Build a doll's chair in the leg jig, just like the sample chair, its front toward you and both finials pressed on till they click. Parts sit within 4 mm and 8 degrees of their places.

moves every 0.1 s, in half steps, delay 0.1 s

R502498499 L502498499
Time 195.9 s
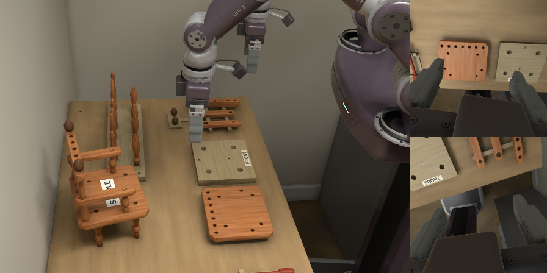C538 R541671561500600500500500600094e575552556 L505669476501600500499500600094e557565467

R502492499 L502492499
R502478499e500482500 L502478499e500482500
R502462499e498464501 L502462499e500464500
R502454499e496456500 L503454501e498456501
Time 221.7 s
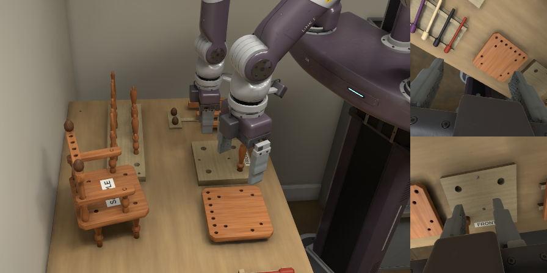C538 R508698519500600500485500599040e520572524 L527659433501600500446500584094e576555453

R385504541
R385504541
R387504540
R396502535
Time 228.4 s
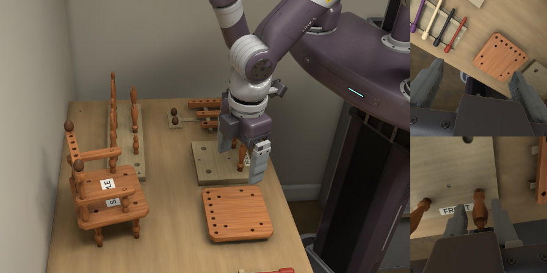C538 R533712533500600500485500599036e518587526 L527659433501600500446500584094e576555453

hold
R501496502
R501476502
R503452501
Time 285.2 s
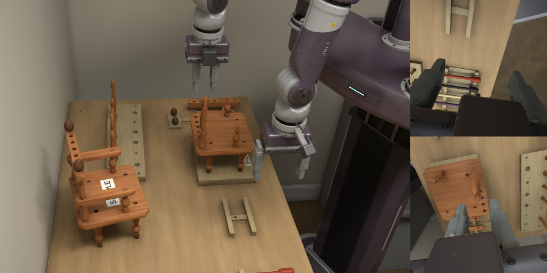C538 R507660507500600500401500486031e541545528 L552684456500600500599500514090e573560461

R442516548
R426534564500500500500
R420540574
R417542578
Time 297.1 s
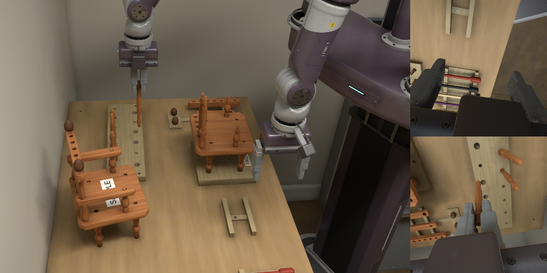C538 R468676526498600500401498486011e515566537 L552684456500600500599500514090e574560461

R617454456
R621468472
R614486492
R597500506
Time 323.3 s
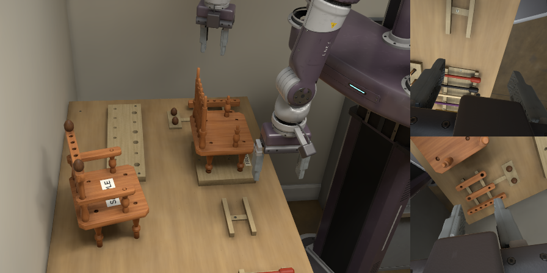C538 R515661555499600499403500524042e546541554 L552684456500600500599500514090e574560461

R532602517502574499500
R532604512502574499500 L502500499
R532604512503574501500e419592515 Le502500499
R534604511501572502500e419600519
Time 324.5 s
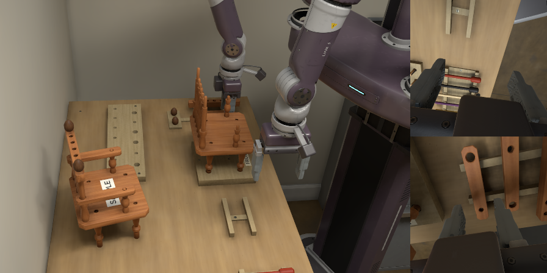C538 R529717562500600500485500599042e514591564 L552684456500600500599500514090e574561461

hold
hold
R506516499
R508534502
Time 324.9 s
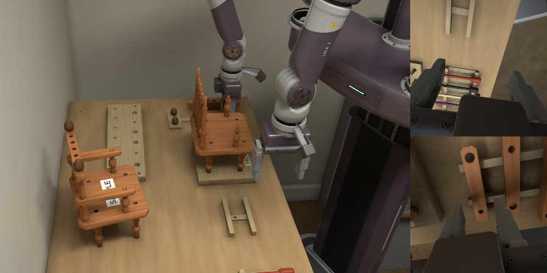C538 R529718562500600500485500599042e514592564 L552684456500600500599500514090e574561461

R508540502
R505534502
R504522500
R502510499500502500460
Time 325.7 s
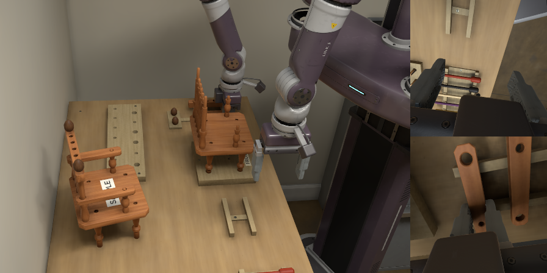C538 R530727563500600500486500599021e513602565 L552684456500600500599500514090e574561461

R503476501
R502452499
R494426497
R479408495
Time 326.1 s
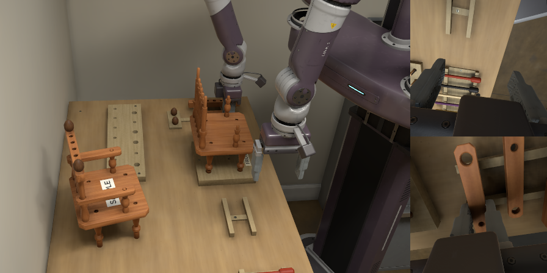C538 R530721563500600500486500599021e513597565 L552684456500600500599500514090e574561461

R459398493
R444396490
R444390490
R454386491
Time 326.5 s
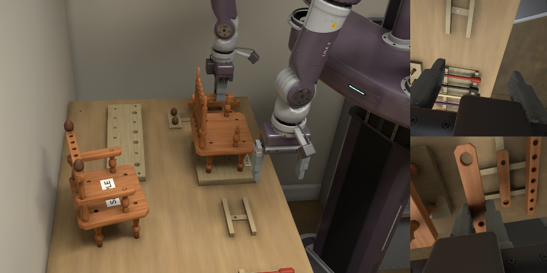C538 R520699561500600501486499599021e518575561 L552685456500600500599500514090e574561461

R470378496
R486376496
R498374492
R505384479
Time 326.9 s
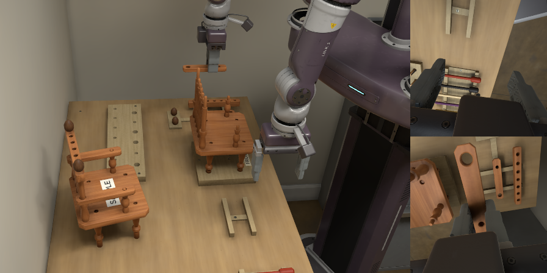C538 R514674560500600500486500599021e531552558 L552684456500600500599500514090e574561461

R512408452
R520434420
R525466397
R526488383
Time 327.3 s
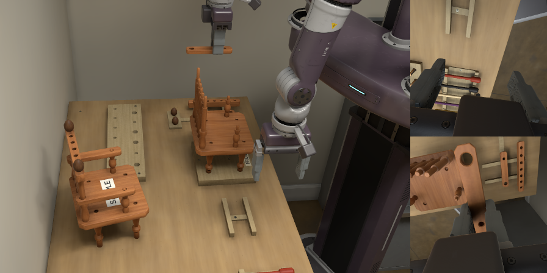C538 R516657548500600501486498599021e549538552 L552684456500600500599500514090e574561461

R528498377497500499500
R530500376
R531500382
R529500390
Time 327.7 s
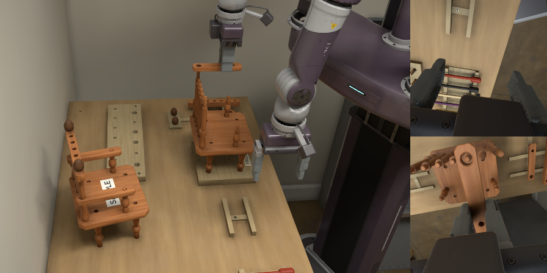C538 R521656523500600502486498599021e552538540 L552685456500600500599500514090e574561461

R524502411
R518506433
R512512455
R506516474
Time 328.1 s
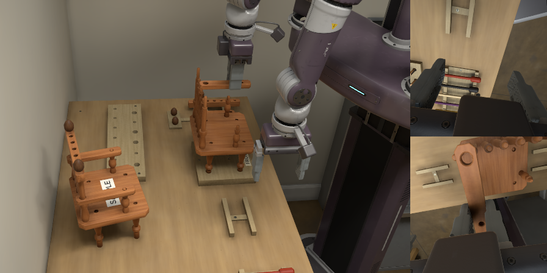C538 R525658506500600501486499599021e553540531 L552684456500600500599500514090e574561462

R505512488
R503504496
hold
hold
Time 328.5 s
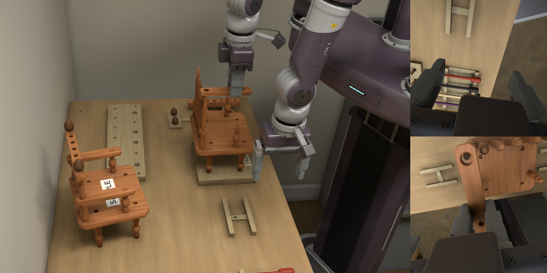C538 R526660503500600500486500599021e552542528 L552684456500600500599500514090e574561462

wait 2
R502508499e502512499
R501518497
R502526499
R502530499
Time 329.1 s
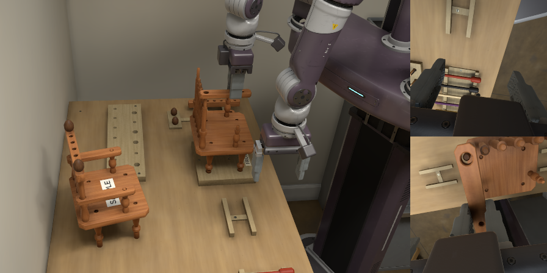C538 R526662503500600500486500599021e551544527 L552685456500600500599500514090e575561462

R502530499
R500524500
R501516502
R504514503
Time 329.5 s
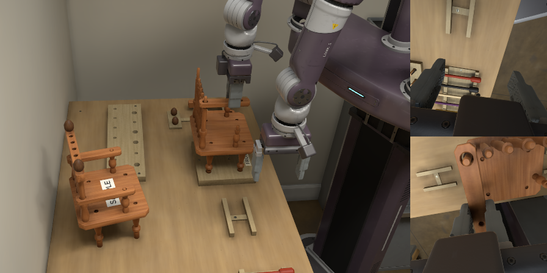C538 R525668502500600500486500599021e548548524 L552684456500600500599500514090e575561462

hold
hold
hold
R501514502
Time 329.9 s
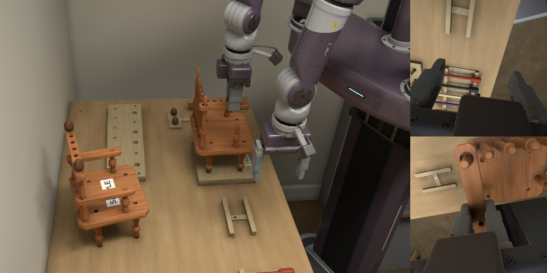C538 R526670503500600500486500599021e547549523 L552684456500600500599500514090e575561462

R501532502
R502542499
R502542499
R503538501
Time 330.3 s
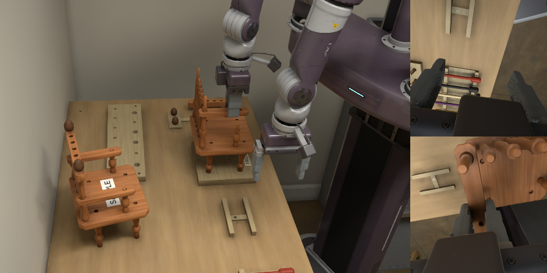C538 R526676503501600501486500599021e544553520 L552684456500600500599500514090e575561462

R501534502
R501526502
R503520501
R502516499
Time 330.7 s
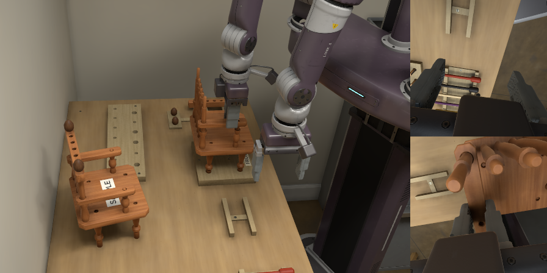C538 R526684503500600500486500599021e540559516 L552684456500600500599500514090e575561462

R502514499
hold
hold
R501498502
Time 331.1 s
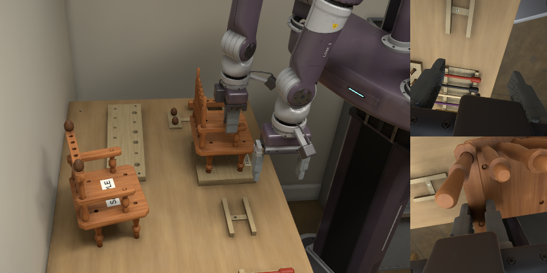C538 R526687502500600500486500599021e539561515 L552684456500600500599500514090e575561462

hold
hold
hold
R503498501500500500515
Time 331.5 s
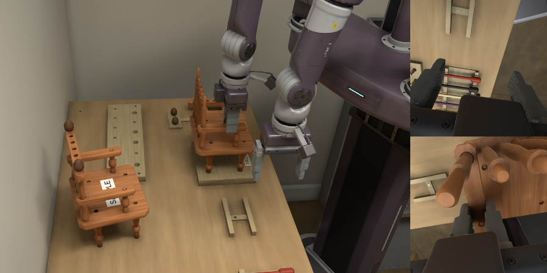C538 R525687503500600500486500599021e539561515 L552684456500600500599500514090e575561462

hold
hold
hold
R501486502
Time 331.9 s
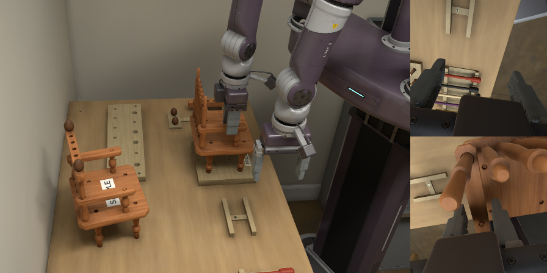C538 R526687503500600500486500599036e539561515 L552684456500600500599500514090e575561462

R501464502
R500448512500508500506
R496448530501524502500
R492460555500542500500
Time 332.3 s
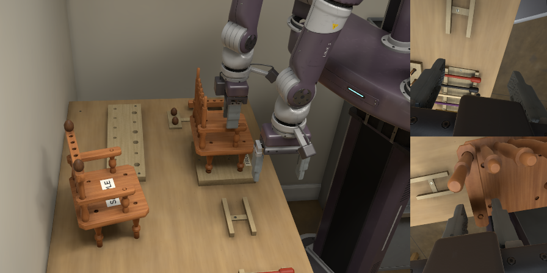C538 R525680503500600500488500599042e542556518 L552685456500600500599500514090e575561462

R485480581500560500500
R481494597502572499500
R477500604502578499500
R478500606503580501500
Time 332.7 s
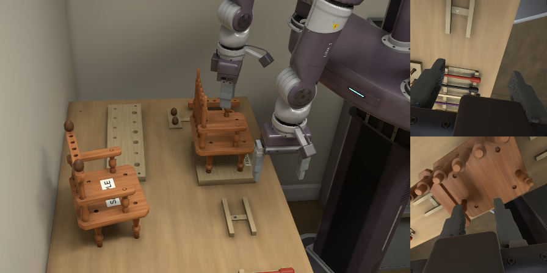C538 R522675518500600500526500596042e541551530 L552684456500600500599500514090e575561462

R480500605503580501500
R481500606503580501500
R480500605503580501500
R483508594503578501500
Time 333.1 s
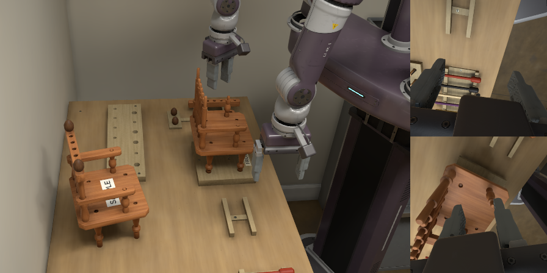C538 R518675540501600499575500566042e536550544 L552684456500600500599500514090e575561462

R485522584503580501500
R487536571503580501500
R492548559503580501500
R494556551503580501500
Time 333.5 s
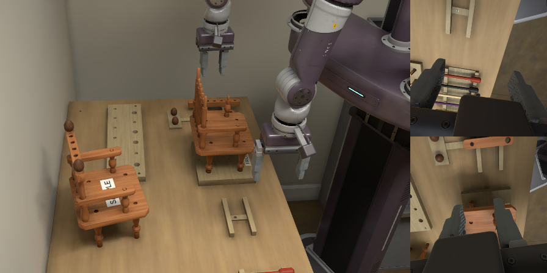C538 R514680558500600499599500516042e531554556 L552684456500600500599500514090e575561462

R496562546503578501500
R495562541503578501500
R498560538501580502500
R500556532501580502500
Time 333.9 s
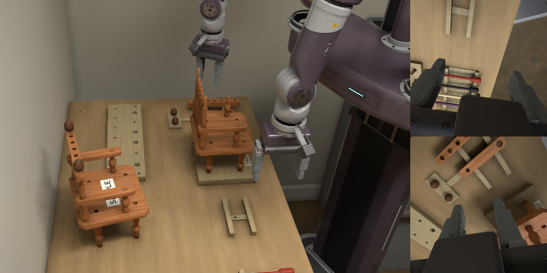C538 R513692567501600500592499460042e522566565 L552684456500600500599500514090e575561462

R506552527501580502500
R511546519501578502500
R513540511503576501500
R512544505503570501500
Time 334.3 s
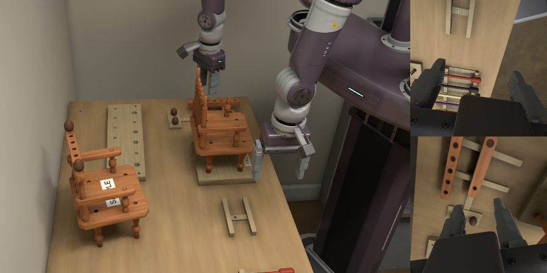C538 R513704573501600499556499417042e522577570 L552684456500600500599500514090e575561462

R510552501501556502500
R507552501501538502500
R506542499500518500500
R504526500500506500500
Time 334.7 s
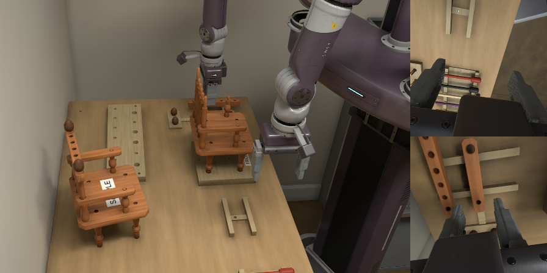C538 R515715574500600500517500401042e523587571 L552684456500600500599500514090e575561462

R503510501
hold
R502498499
hold
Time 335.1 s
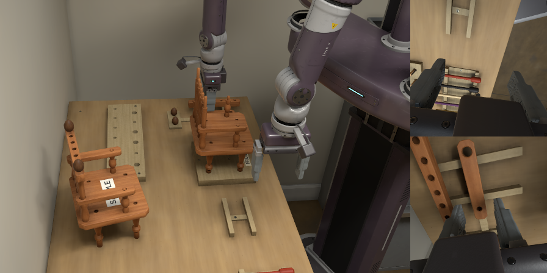C538 R515718574501600500514499401042e523591571 L552684456500600500599500514090e575561462

R503508501
R508524502
R509534504
R506534503
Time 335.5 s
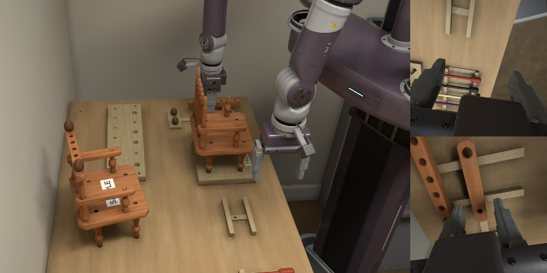C538 R516722574501600500514499401042e523596572 L552684456500600500599500514090e575561462

R505526502
R502516499
R502506499501500502460
R502500499501500502460
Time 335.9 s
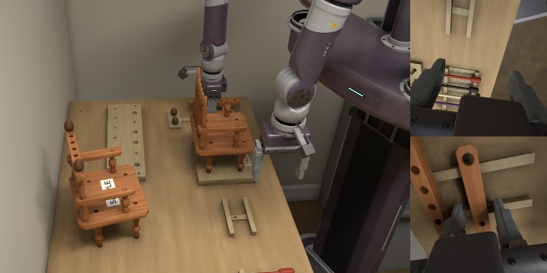C538 R516727575501600500514499401042e524600572 L552684456500600500599500514090e575561462

R503496501501500502476
R502496499
R502486499
R503464498
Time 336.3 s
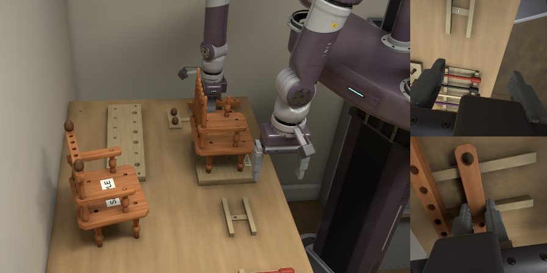C538 R516727575500600500514500401021e524600571 L552684456500600500599500514090e575561462

R503444501500492500500
R502432499499476498500
R501434497499458498500
R499442498499440498500
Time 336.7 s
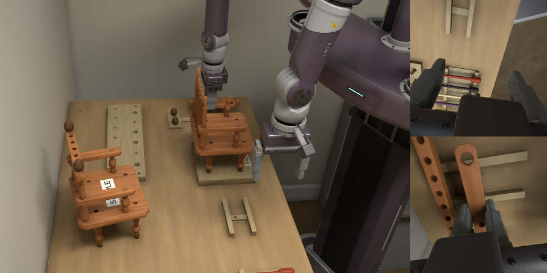C538 R516717575500600500522500402021e524590571 L552684456500600500599500514090e575561462

R497452499499430498500
R496456497500424500500
R496460497500424500500
R498460497500424500500
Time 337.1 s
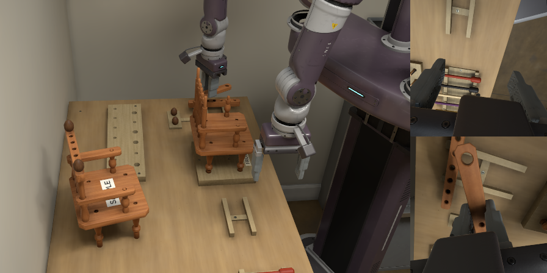C538 R514707575500600500564500423021e523579571 L552685456500600500599500514090e575561462

R498460497499424498500
R498458497499424498500e499462498 Le502500499
R498456497499424498500e513460491
R499456494500426500500
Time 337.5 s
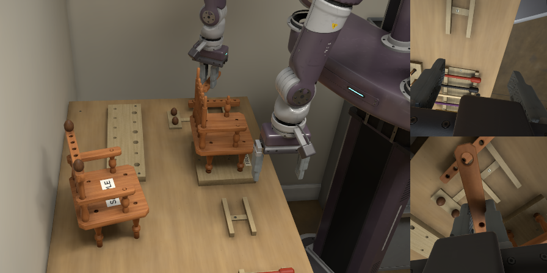C538 R513698574500600500595500468021e522571571 L552685456500600500599500514090e575561462

R501454493500426500500
R500450491500424500500
R501450490499424498500e523458487
R503450489499426498500e532460484
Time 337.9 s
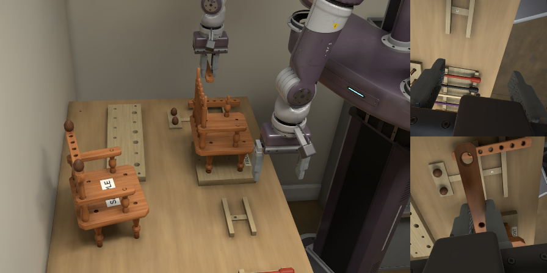C538 R512689573500600501597500523021e526562568 L552684456500600500599500514090e576561462

R504446486500428500500
R505440484500426500500
R505440484499426498500
R506440483499426498500
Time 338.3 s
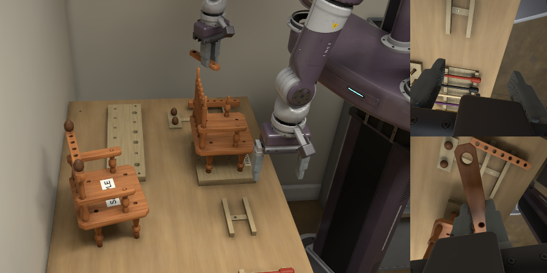C538 R512677570500600501572500570021e534553564 L552684456500600500599500514090e576561462

R506440478497426499500
R508438473497424499500
R512442459499428498500
R516448443500434500500
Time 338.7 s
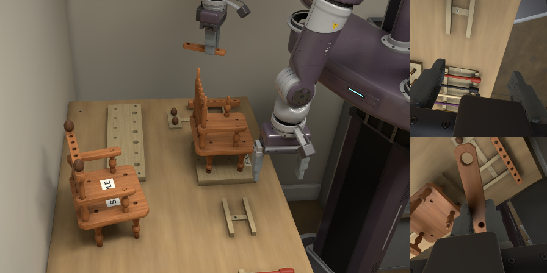C538 R513665566500600500525500597021e543544560 L552685456500600500599500514090e576561462

R522460424500450500500
R529478404499470498500
R529494404497486499500
R525502417
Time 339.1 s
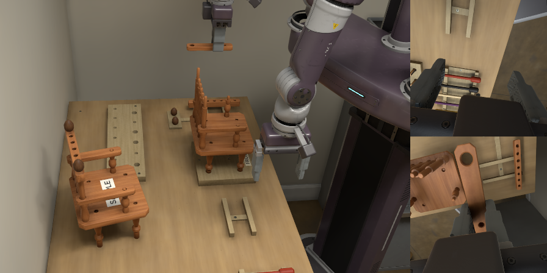C538 R517656550500600502488498599021e553539552 L552684456500600500599500514090e576561462

R517508440
R512516464
R506516483
R503508494
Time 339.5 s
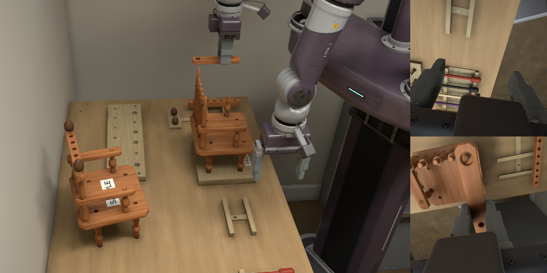C538 R520658537500600501485499599021e553540546 L552684456500600500599500514090e576561462

R503502498
hold
hold
R504506503
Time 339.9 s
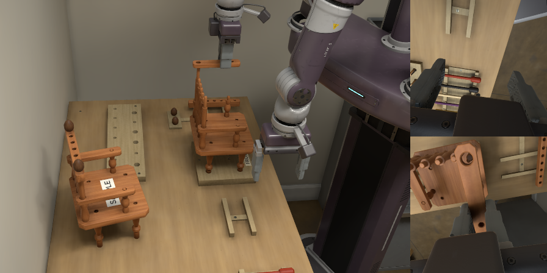C538 R521660536500600500486500599021e552540546 L552684456500600500599500514090e576561462

R505516504
R505526504
R504532503
R503530501
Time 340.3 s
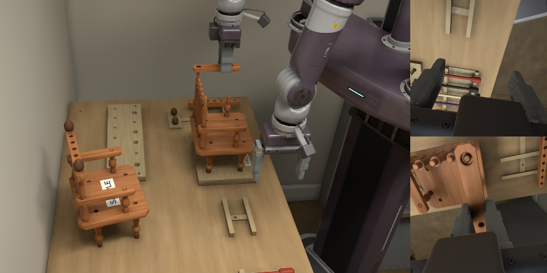C538 R521664537500600500486500599021e549542545 L552684456500600500599500514090e576561462

R503524501
R503518501
R503514501
hold
